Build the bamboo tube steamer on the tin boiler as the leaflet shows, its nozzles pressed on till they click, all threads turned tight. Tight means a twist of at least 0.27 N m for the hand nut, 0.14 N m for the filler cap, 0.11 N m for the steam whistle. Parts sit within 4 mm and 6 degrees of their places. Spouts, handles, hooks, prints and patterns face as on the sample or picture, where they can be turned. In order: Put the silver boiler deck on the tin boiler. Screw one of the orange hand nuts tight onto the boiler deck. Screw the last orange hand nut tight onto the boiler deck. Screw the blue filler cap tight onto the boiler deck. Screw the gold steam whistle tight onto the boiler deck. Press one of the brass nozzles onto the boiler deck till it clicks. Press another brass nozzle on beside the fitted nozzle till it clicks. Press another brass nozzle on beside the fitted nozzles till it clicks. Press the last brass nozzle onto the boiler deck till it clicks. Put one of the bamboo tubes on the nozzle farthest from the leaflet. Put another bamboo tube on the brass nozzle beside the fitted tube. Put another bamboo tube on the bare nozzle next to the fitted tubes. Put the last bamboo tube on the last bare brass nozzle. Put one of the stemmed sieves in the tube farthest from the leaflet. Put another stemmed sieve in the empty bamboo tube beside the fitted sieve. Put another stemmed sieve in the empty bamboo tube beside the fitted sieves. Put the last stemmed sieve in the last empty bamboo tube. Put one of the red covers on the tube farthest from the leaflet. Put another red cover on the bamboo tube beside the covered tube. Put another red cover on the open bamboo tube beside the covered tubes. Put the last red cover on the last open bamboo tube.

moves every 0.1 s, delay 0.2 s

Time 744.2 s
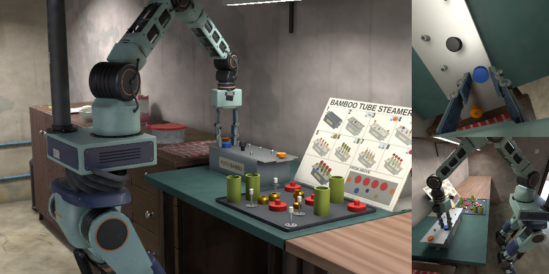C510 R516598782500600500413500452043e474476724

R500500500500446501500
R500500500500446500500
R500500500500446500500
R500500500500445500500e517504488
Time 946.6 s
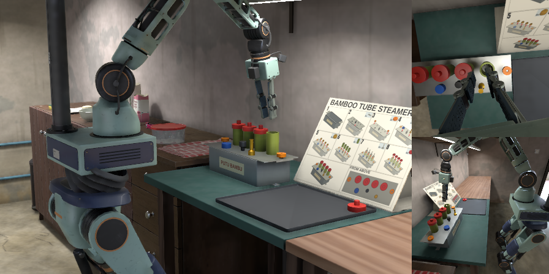C510 R552570752515598514566501425025e490463680

R525517453e511507476
R525517453e512509475
R525517454e512510477
R525516454e511511478
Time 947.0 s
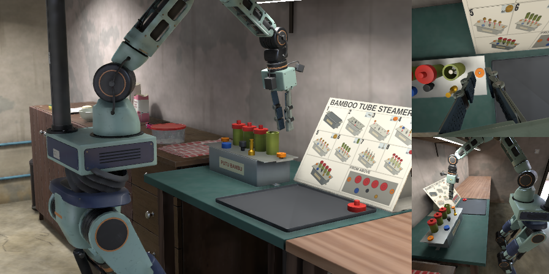C510 R563577731515598514566501425025e495465670

R525517453e512513478
R525517454e512514478
R526517454e512516477
R525517454e512517477
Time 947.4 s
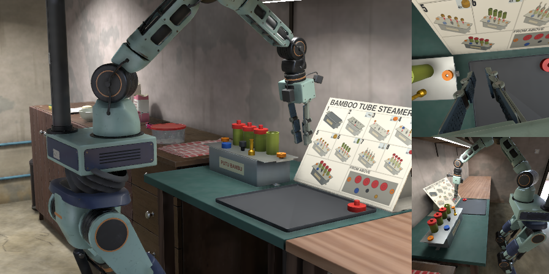C510 R575585710515598515566501425025e500471659

R525517453e512519477
R525516454e511520478
R525517454e510522478
R525517453e511525479
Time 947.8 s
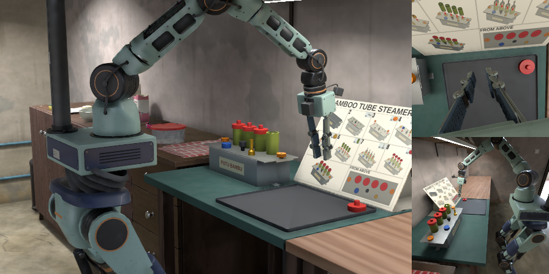C510 R586592689515598514566501425025e506479649

R525518454e511527480
R523520459
R519522466
R512522478
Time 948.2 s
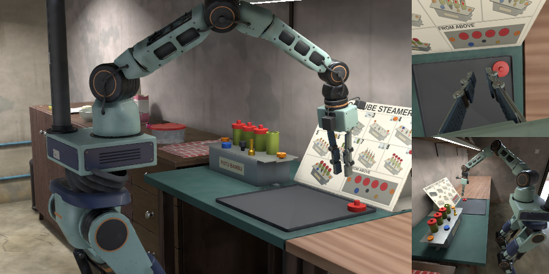C510 R597600669515598514566501425025e511490639

R505518490
R502509497
R500503500
hold
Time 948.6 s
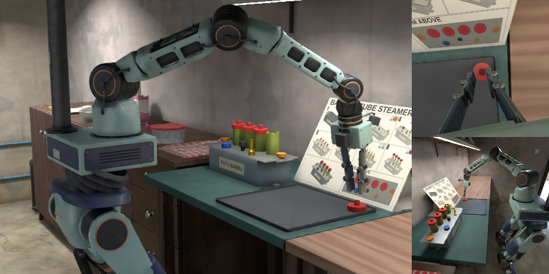C510 R603609659515598514566501425025e515500635

hold
hold
hold
R500508500
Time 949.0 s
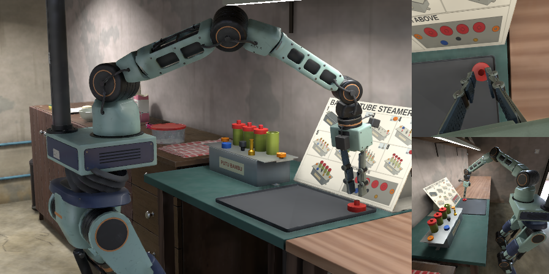C510 R603610659515598514566501425025e515500635

R500515500
R500517500
R500512500
R500507500
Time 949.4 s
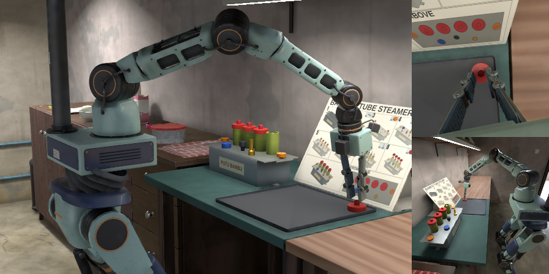C510 R603614659515598514566501425025e516502636

hold
hold
R500499500500500500484
hold
